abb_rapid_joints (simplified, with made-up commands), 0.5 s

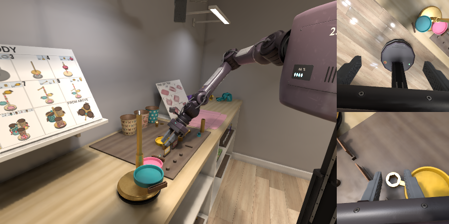R joints 26 85 -74 104 -2 -7 -105, 464 -379 46, 63 22 -74, 32 -95 0, 38. L joints 154 7 -138 79 -78 67 140, 499 116 521, 0 0 -100, 0 -100 0, 110. Torso joints 840. Base. Camera 557 398 443, -12 -95 -29, -99 12 4
T_ROB_R: MoveAbsJ [26.3,84.5,-74.0,104.1,-1.9,-7.0,-104.9], v10, fine, tool0;
T_ROB_R: g_MoveTo 38.0;
T_ROB_L: MoveAbsJ [154.0,7.1,-138.0,79.0,-78.3,67.4,139.9], v10, fine, tool0;
T_ROB_L: g_MoveTo 110.0;
Set_torso [839.8];
Set_base [0.0,0.0,0.0];

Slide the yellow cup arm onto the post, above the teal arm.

T_ROB_R: MoveAbsJ [26.1,83.5,-74.1,102.9,-1.6,-6.9,-105.2], v20, fine, tool0;
T_ROB_R: g_MoveTo 0.0;
Set_base [0.0,0.2,0.0];
